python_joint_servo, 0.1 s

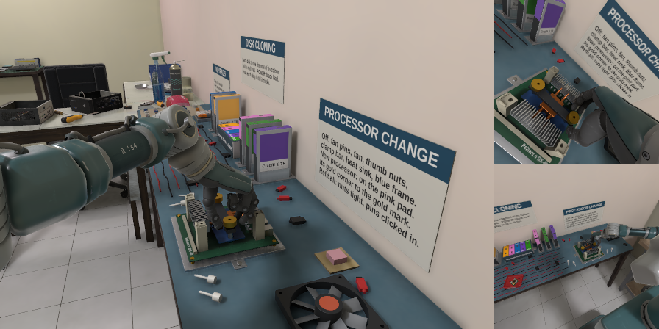R joints 84 63 -91 113 56 -60 52, 557 -202 67, 1 0 -100, 99 12 1, 32, tips 15 24 124, 25 70 125, 6 71 125, -10 42 58, -22 41 52. Torso joints 607. Base. Camera 372 -771 429, 34 86 -38, 93 -37 -1
arm.servo_j([1.471, 1.097, -1.585, 1.971, 0.982, -1.047, 0.912])
arm.gripper.move(0.032)
arm.move_thumb(0.015, 0.024, 0.124)
arm.move_index(0.025, 0.070, 0.125)
arm.move_middle(0.006, 0.071, 0.125)
arm.move_ring(-0.010, 0.042, 0.058)
arm.move_little(-0.022, 0.041, 0.052)
torso.move(0.607)
base.move(0.000, 0.000, 0.000)

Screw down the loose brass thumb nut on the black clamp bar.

arm.servo_j([1.471, 1.097, -1.585, 1.972, 0.983, -1.047, 0.911])
arm.gripper.move(0.035)
arm.move_thumb(0.015, 0.022, 0.124)
arm.move_index(0.025, 0.073, 0.125)
arm.move_ring(-0.010, 0.041, 0.061)
arm.move_little(-0.021, 0.038, 0.056)
